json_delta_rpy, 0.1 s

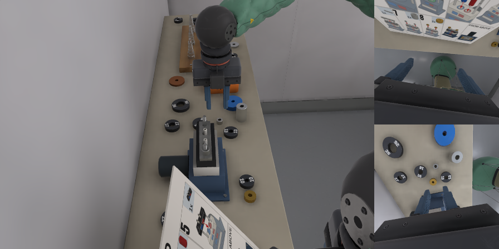R 738 -238 112, 0 0 -100, -99 -15 0, 32. L 553 263 233, 0 0 -100, 0 -100 0, 110. Camera 666 401 633, 18 -72 -67, -98 -17 -8

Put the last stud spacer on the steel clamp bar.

{"right": {"position": {"x": -0.6, "y": -12.8, "z": -16.0}}}
